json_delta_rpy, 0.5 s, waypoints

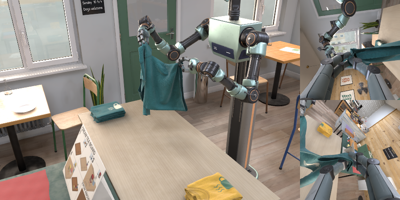R 645 -115 610, 43 82 -38, 66 0 75, 0, tips 0 -5 146, 12 4 147, -12 6 149. L 483 64 506, 23 -97 -9, 16 13 -98, 0, tips 0 5 146, 12 -6 148, -12 -4 147. Base. Camera 1297 1444 1035, -36 -83 -43, -91 42 -4

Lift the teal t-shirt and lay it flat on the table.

{"right": {"position": {"x": 1.5, "y": -11.1, "z": -28.3}, "rotation": {"roll": 0.0, "pitch": 0.1, "yaw": 0.0}, "thumb": {"thumb_x": 0.0, "thumb_y": 26.7, "thumb_z": -16.3}, "index": {"index_x": 0.0, "index_y": -18.3, "index_z": -9.7}, "middle": {"middle_x": 0.0, "middle_y": -24.1, "middle_z": -12.9}}, "left": {"position": {"x": 2.4, "y": 5.9, "z": 20.0}, "rotation": {"roll": -1.3, "pitch": 13.0, "yaw": -0.3}, "thumb": {"thumb_x": 0.0, "thumb_y": -26.5, "thumb_z": -16.1}, "index": {"index_x": 0.0, "index_y": 23.0, "index_z": -11.8}, "middle": {"middle_x": 0.0, "middle_y": 19.2, "middle_z": -10.7}}, "base": {"forward": 0.1, "left": -0.1, "turn_left": 0.0}}
